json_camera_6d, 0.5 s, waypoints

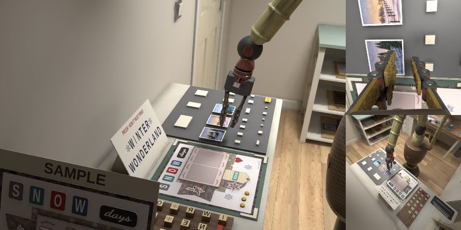R 201 19 1409, -18 86 48, 94 30 -18, 26. Base. Camera 729, 4 -89 -45
{"arm": {"position": [0.201, 0.019, 1.409], "rotation": [0.297, -0.417, 0.859, 0.937, 0.301, -0.178], "gripper": 0.026}, "base": [0.000, 0.000, 0.000]}

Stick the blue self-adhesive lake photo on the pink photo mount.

{"arm": {"position": [0.231, -0.030, 1.523], "rotation": [0.301, -0.423, 0.855, 0.914, 0.383, -0.133], "gripper": 0.026}, "base": [0.000, 0.000, 0.000]}
